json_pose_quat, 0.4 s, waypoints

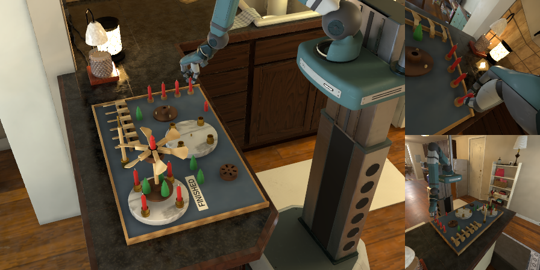R 376 -431 989, 0 -1 -100, 57 -82 1, 1, tips 15 35 124, 17 57 125, 6 44 71. Base. Camera 955 994 2008, -31 -70 -65, -91 41 -1
{"arm": {"position": [0.376, -0.431, 0.989], "rotation": [0.003, 0.954, 0.298, 0.000], "gripper": 0.001, "thumb": [0.015, 0.035, 0.124], "index": [0.017, 0.057, 0.125], "middle": [0.006, 0.044, 0.071]}, "base": [0.000, 0.000, 0.000]}

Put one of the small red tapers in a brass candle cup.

{"arm": {"position": [0.388, -0.413, 1.009], "rotation": [0.002, 0.949, 0.317, -0.004], "gripper": 0.000, "thumb": [0.017, 0.050, 0.119], "index": [0.019, 0.041, 0.119], "middle": [0.006, 0.044, 0.066]}}
